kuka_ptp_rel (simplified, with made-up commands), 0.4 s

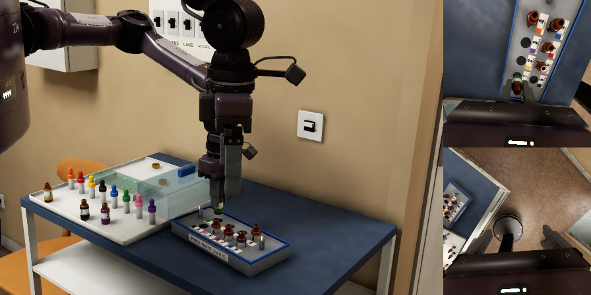R joints 135 33 -130 99 -72 34 148, 505 -200 355, 0 0 -100, 0 -100 0, 110. L joints 86 46 -111 83 -66 0 86, 517 286 90, 0 0 -100, -67 -75 0, 22. Torso joints 892. Base. Camera 452 -897 620, 6 95 -31, 100 -5 2

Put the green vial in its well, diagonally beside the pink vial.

L: PTP_REL {A1 -2.26, A2 -0.87, A3 -0.29, A4 -1.70, A5 2.04, A6 -0.67, A7 -0.66}
L: GRIP(0.0)
